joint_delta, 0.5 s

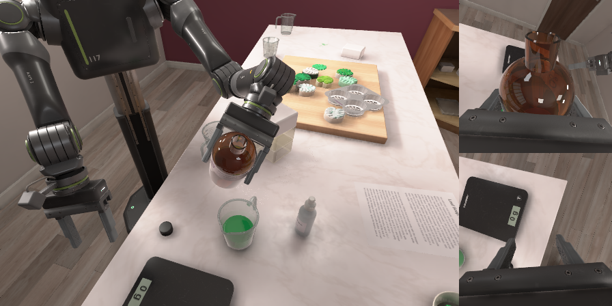R joints 44 3 82 0 -101 -147, 681 -182 135, 40 -4 -92, -38 -92 -12, 69. L joints 56 16 64 -122 87 -23, 733 111 247, 32 -70 -64, -72 -62 32, 85. Torso joints 870. Camera 1058 -41 613, -67 32 -67, 46 89 -3

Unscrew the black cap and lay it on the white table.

R500500501500499500500 L458474524500530699490
